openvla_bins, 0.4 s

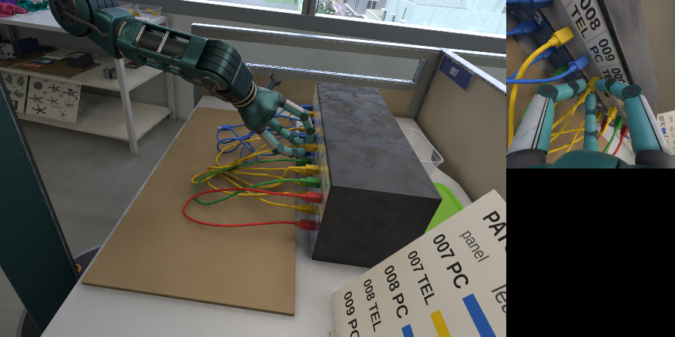R 102 -53 662, 76 58 28, 22 18 -96, 18, tips 0 -17 152, 15 9 152, -15 9 152. Base. Camera 442, 7 -82 -57

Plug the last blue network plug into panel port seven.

121 124 127 128 128 128 41 128 127 128 129 128 128 126 129 128 128 128 128
